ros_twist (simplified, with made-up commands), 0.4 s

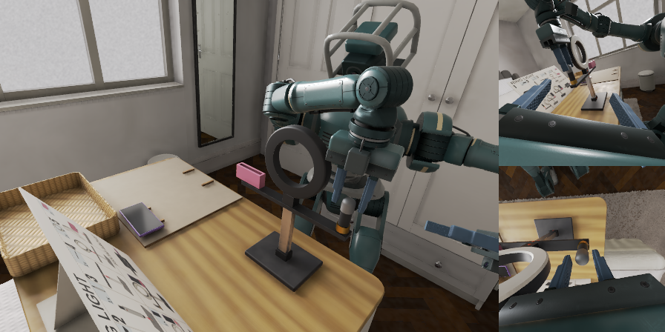R 512 39 1046, -1 -4 -100, 18 98 -4, 38. L 460 212 1004, 4 -100 9, -84 -8 -53, 110. Base. Camera 995 42 1334, -82 -35 -45, -42 91 4

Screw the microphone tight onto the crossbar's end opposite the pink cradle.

right_twist: {linear: {x: 0.000, y: -0.001, z: -0.001}, angular: {x: 0.00, y: 0.00, z: 0.00}}
right_gripper: {position: 0.020}
left_twist: {linear: {x: 0.000, y: 0.000, z: 0.000}, angular: {x: 0.00, y: 0.00, z: 0.00}}
left_gripper: {position: 0.110}
cmd_vel: {linear: {x: 0.000, y: 0.000}, angular: {z: 0.000}}
